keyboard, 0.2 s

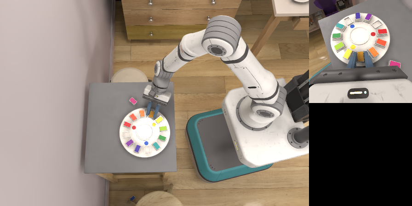R -16 1239 379, -24 76 -61, -93 0 37, 22. Base. Camera 2072, 0 95 33, 100 0 0

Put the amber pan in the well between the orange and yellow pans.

> z16
